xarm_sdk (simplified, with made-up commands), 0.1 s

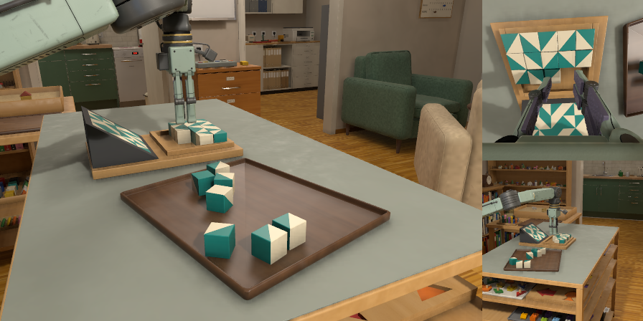R 700 292 94, 0 0 -100, -6 -100 0, 40. Base. Camera 472 -538 272, 38 86 -33, 91 -41 -2
arm.set_servo_cartesian([699.8, 292.4, 94.1, 179.7, -0.2, -3.3])
arm.set_gripper_position(280)
base.move(0.0, 0.0, 0.0)

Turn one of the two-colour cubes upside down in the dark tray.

arm.set_servo_cartesian([698.2, 247.3, 96.9, 180.0, 0.0, -7.6])
base.move(-0.1, -0.1, 0.0)
